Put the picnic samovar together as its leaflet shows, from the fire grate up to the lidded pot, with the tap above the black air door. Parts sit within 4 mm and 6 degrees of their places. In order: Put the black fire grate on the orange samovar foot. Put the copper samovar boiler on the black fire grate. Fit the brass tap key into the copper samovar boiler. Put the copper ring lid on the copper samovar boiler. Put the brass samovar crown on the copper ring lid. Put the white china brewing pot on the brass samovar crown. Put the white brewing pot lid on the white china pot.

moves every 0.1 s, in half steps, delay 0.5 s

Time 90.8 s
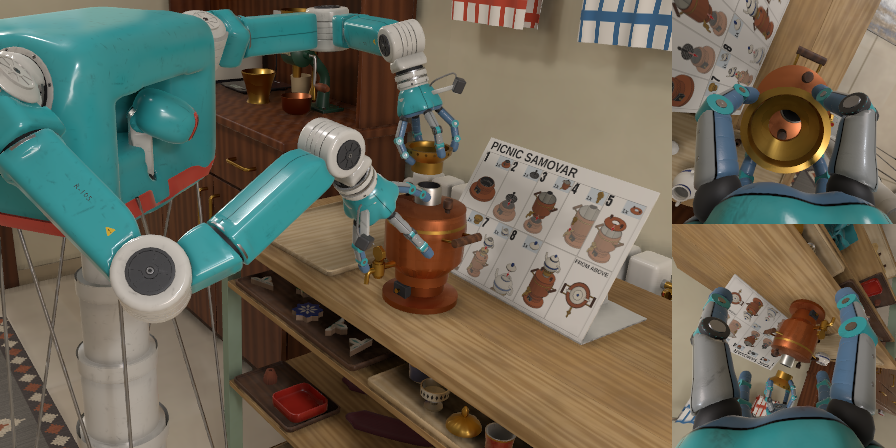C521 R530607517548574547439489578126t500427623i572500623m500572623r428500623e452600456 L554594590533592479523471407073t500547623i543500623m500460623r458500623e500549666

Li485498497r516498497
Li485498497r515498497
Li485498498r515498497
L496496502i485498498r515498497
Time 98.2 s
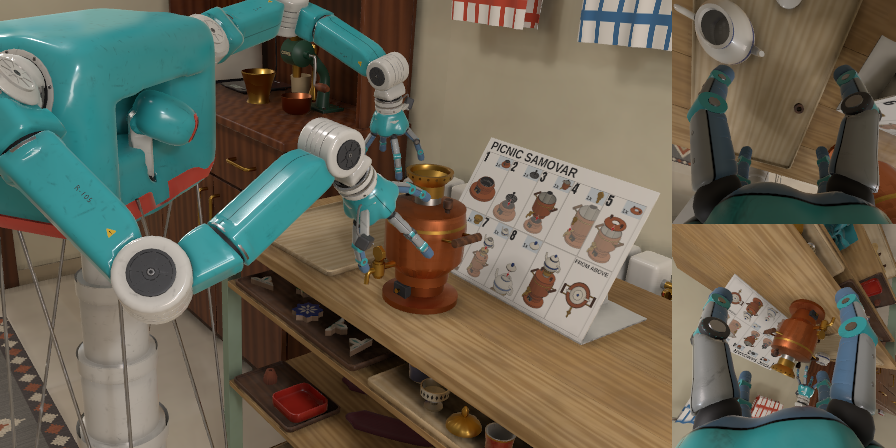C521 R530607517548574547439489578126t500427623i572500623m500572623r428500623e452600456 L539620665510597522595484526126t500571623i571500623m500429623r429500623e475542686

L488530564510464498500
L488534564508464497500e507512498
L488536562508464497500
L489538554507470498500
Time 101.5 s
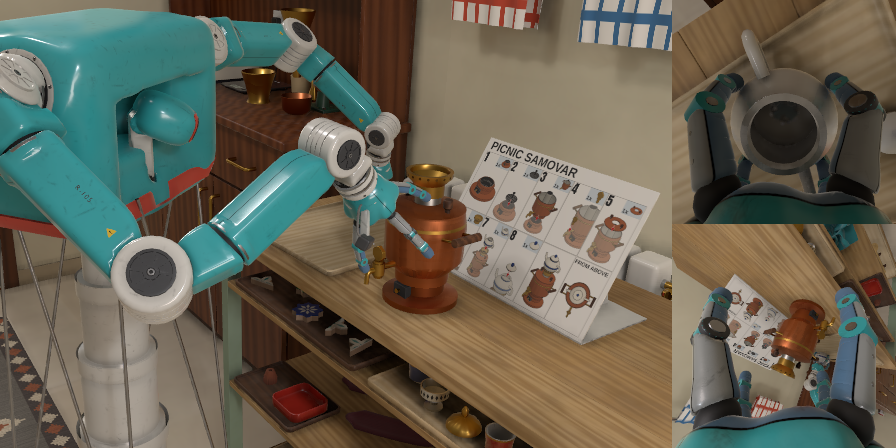C521 R530607517548574547439489578126t500427623i572500623m500572623r428500623e452600456 L532656702494593537559473576104t500561624i559500623m500444623r443500623e479561685

L499464501
L499460501
L500464500
hold
hold
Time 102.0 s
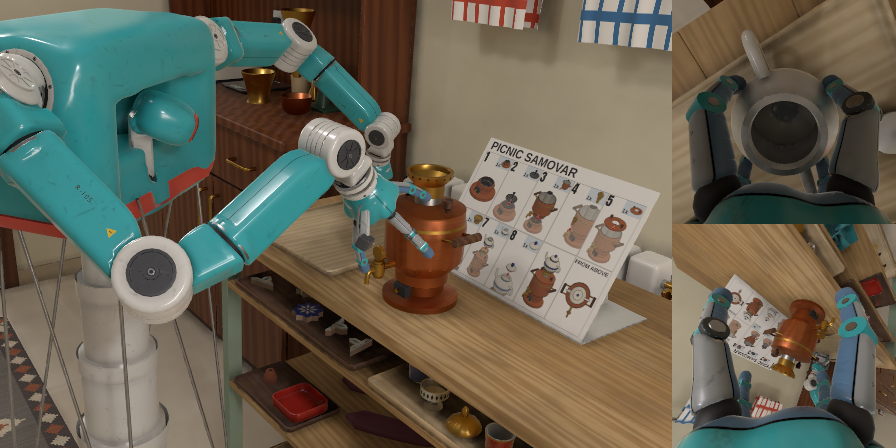C521 R530607517547574547439489578126t500427623i572500623m500572623r428500623e452600456 L532655702494593537559473576100t500559624i558500623m500445624r444500623e479560685

hold
hold
L500470494500506500500
L504444487500512500500
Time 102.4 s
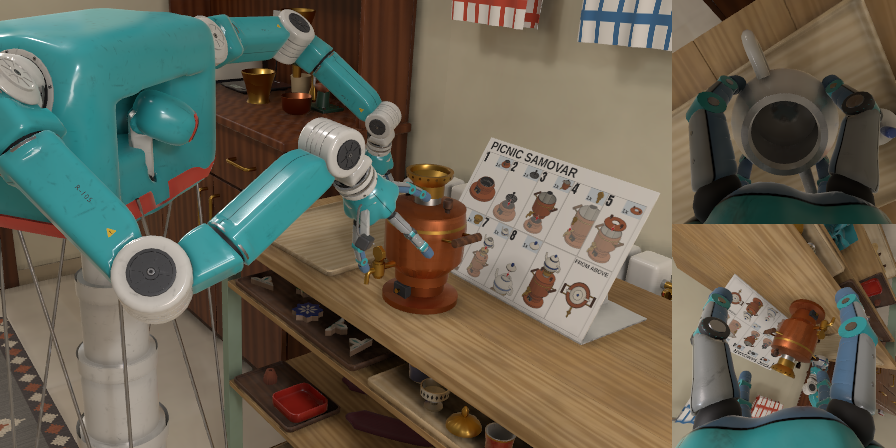C521 R530607517548574547439489578126t500427623i572500623m500572623r428500623e452600456 L532648703494593537559473576100t500559624i558500623m500445624r444500623e478556686

L511430472500522500500
L515434460500532500500
L519440452499536499500
L519450452499538499500
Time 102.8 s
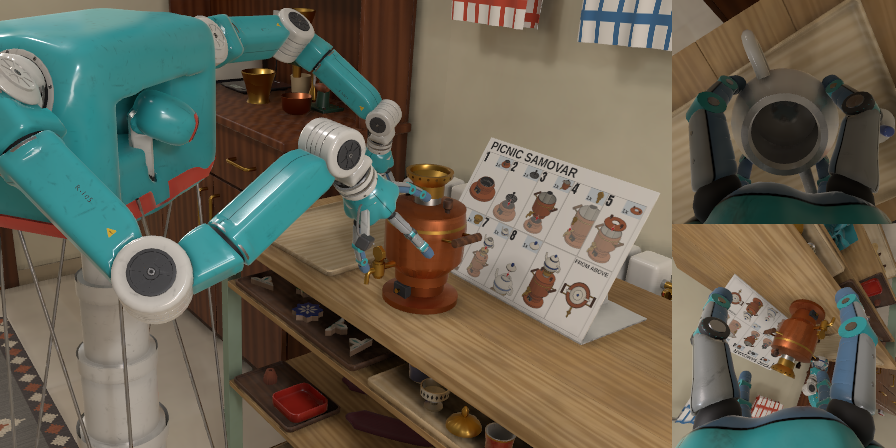C521 R530607517547574547439489578126t500427623i572500623m500572623r428500623e452600456 L532647702494593537560473575100t500559624i558500623m500445624r444500623e477554686

L517458454500538500500
L517462454500538500500
L519464452500538500500
L516466452500536500500
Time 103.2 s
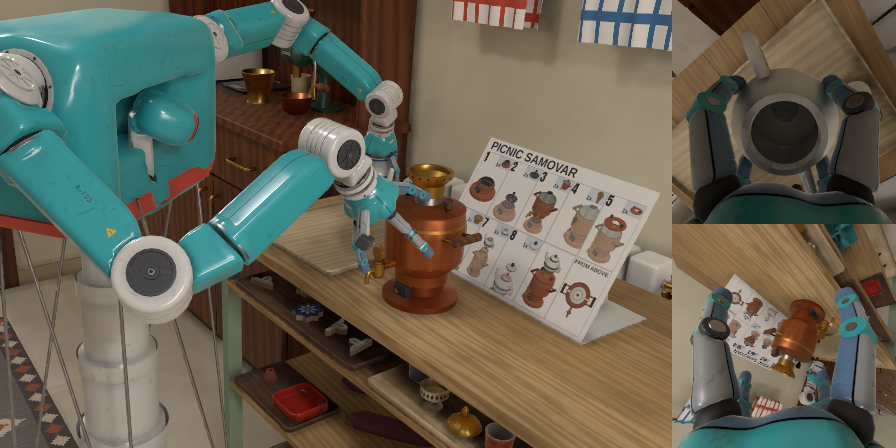C521 R530607517547574547439489578126t500427623i572500623m500572623r428500623e452600456 L535634694503593537574473561100t500559624i558500623m500445624r444500623e474546687

L517468454500538500500
L517470454499538499500
L517470451497538500500
L516468452500538500500
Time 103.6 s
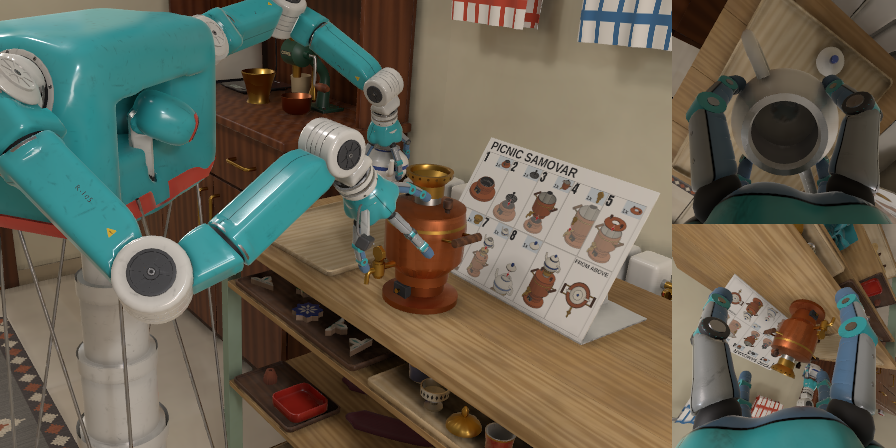C521 R530607517547574547439489578126t500427623i572500623m500572623r428500623e452600456 L540626684513593536589473538100t500559624i558500623m500445624r444500623e473542687

L516468452500538500500
L514470454500538500500
L516468452499538499500
L513468453499536499500
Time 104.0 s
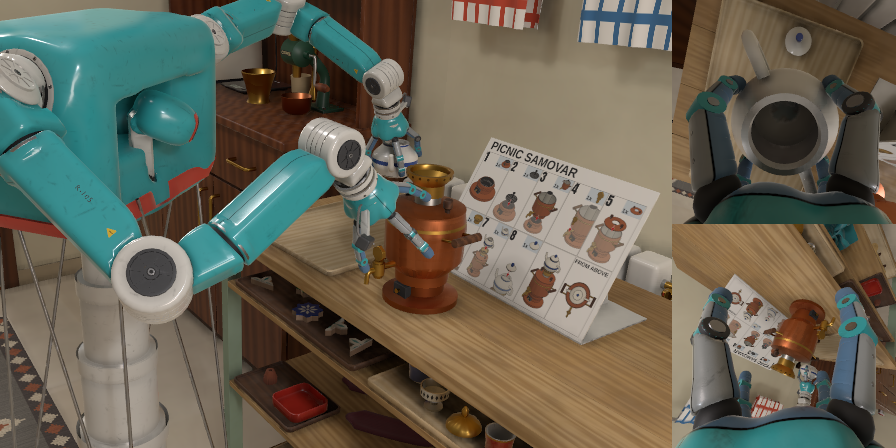C521 R530607517547574547439489578126t500427623i572500623m500572623r428500623e452600456 L544620674522593530596473512100t500559624i558500623m500445624r444500623e473541687

L510470453500536500500
L511470451500538500500
L510468453500538500500
L510468453499538499500
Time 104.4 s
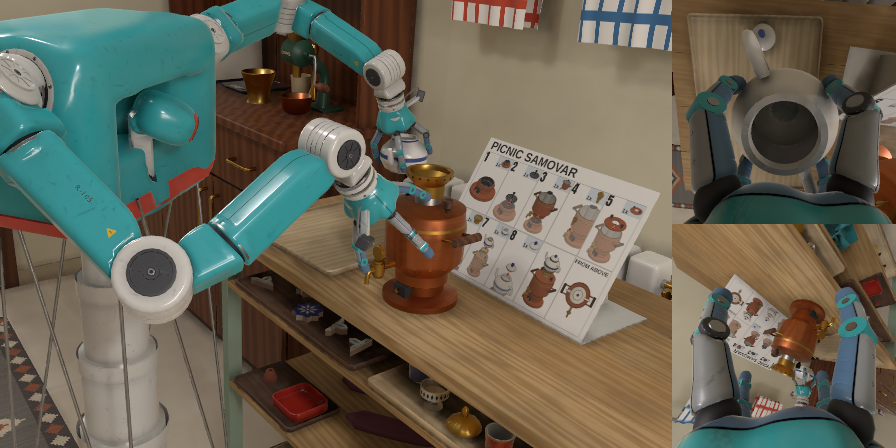C521 R530607517547574547439489578126t500427623i572500623m500572623r428500623e452600456 L548614663530593523595473484100t500559624i558500623m500445624r444500623e474540686

L509468451499538499500
L506470452500538500500
L506470452500538500500
L506468452500538500500e512494492
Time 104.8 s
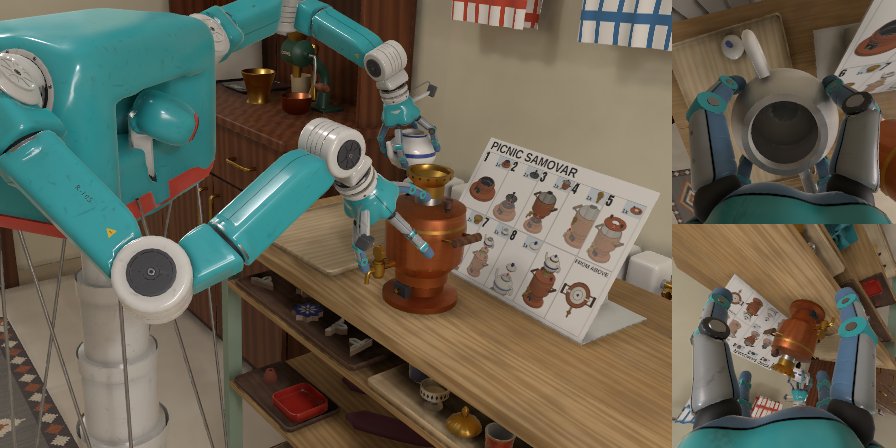C521 R530607517547574547439489578126t500427623i572500623m500572623r428500623e452600456 L551609653535593514587474458100t500559624i558500623m500445624r444500623e475539686

L504468453500538500500
L503468452499538499500
L502470450499536499500
L502470450500536500500
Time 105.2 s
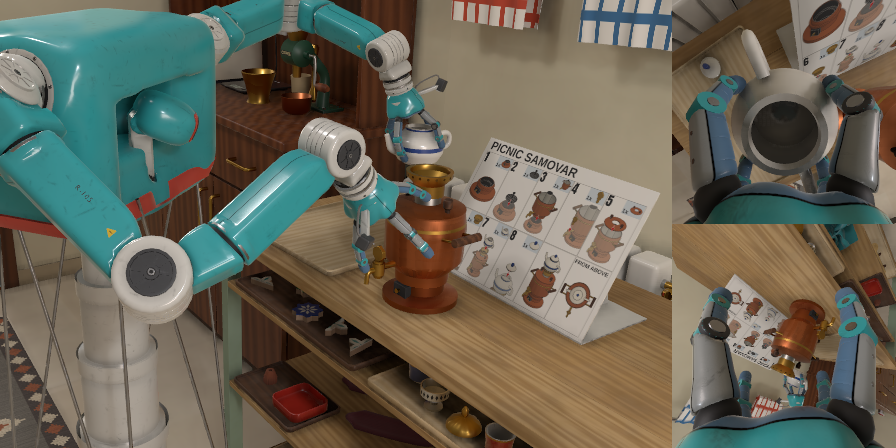C521 R530607517547574547439489578126t500427623i572500623m500572623r428500623e452600456 L553603642538593504572473435100t500559624i558500623m500445624r444500623e477540685

L502468450500538500500
L500468452499538499500
L499468450499538499500
L499468450500538500500
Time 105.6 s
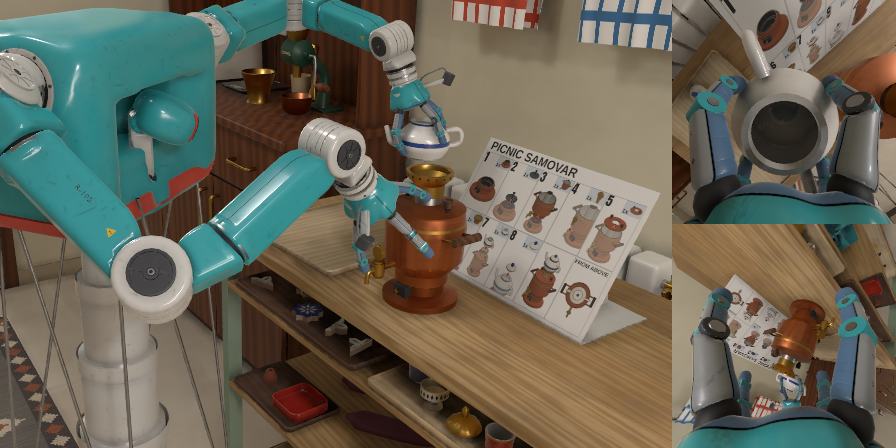C521 R530607517548574547439489578126t500427623i572500623m500572623r428500623e452600456 L554597631537592493551473418100t500559624i558500623m500445624r444500623e480539683

L499468450500538500500
L496470451500538500500
L497470449500538500500
L499472450500536500500
